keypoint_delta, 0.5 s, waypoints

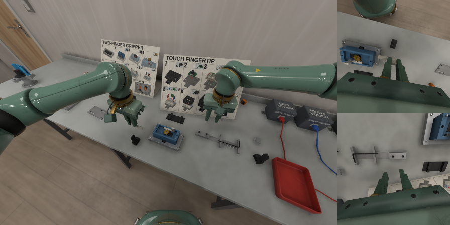R 194 400 321, 0 100 0, -99 0 17, 31. L -151 382 286, 0 100 1, -93 0 38, 13. Base. Head 0 48. Camera 503, 0 75 67, 100 0 0

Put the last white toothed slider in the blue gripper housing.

R500500500 L607515493510501493487501502 B500500500 E500500
